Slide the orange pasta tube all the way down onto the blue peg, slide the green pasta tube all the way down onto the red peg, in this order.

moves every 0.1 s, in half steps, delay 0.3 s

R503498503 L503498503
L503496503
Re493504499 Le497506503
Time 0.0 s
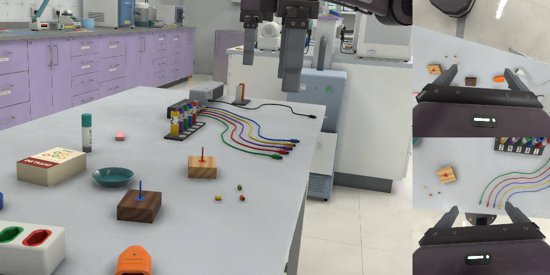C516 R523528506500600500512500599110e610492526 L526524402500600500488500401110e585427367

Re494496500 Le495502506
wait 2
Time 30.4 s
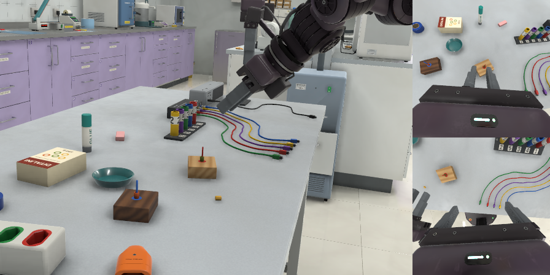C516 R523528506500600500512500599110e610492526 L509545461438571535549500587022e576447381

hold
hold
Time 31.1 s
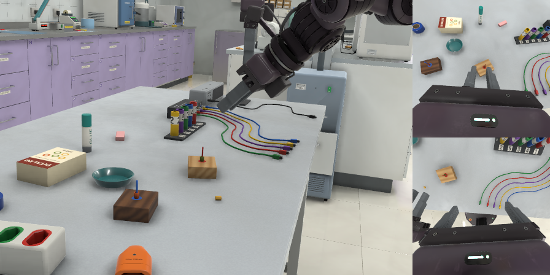C516 R523528506500600500512500599110e610492526 L509545461438571535549500587022e576447381

hold
hold
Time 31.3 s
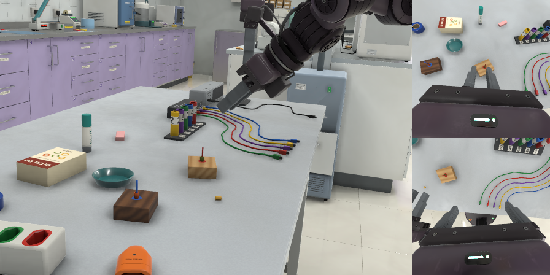C516 R523528506500600500512500599110e610492526 L509545461438571535549500587022e576447381

hold
hold
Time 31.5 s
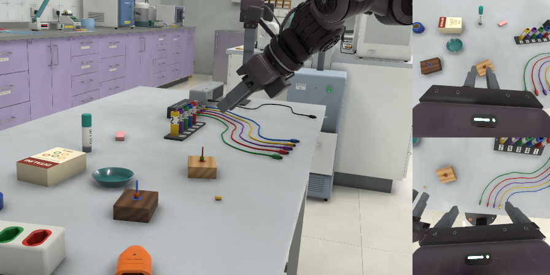C516 R523528506500600500512500599110e610492526 L509545461438571535549500587022e576447381

hold
hold
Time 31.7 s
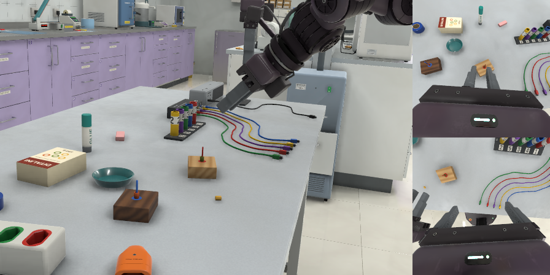C516 R523528506500600500512500599110e610492526 L509545461438571535549500587022e576447381

done
